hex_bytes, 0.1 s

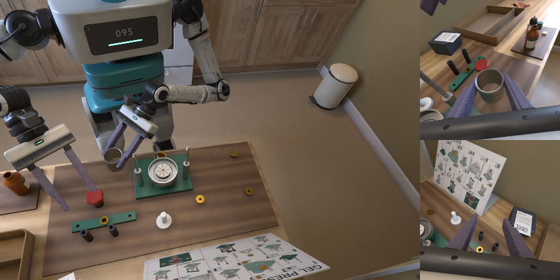R -244 605 241, 55 63 -56, -71 0 -70, 59. L -225 729 423, -49 59 -64, -80 0 61, 57. Base. Camera 860, 10 81 58, 99 -12 0

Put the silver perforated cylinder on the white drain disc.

8008008008008008008AA81378C7088527FF7C4970800800800
